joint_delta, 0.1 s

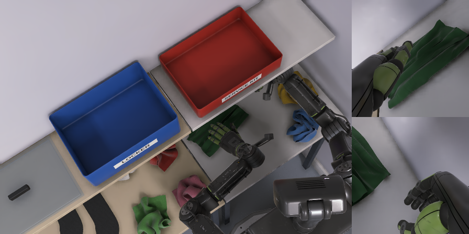R joints 36 29 -17 81 48 -74 -21, 587 -259 76, 1 0 -100, 85 52 1, 26, tips 15 26 124, 21 67 125, 4 68 125, -12 69 122, -28 70 109. L joints 44 5 -76 100 1 -100 81, 441 -56 53, 11 2 -99, -99 -11 -12, 29, tips 59 -103 74, 27 -142 99, 4 -153 103, -17 -140 102, -39 -121 87. Torso joints 428. Base. Camera -57 321 1932, 36 -13 -92, -55 -83 -10

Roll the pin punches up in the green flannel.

R500496497503494500508503t500498500i500501500m500500500r500501500l500501500 L499504498506500501498501t496499501i500498498m501499499r499495495l500499499 B500500500
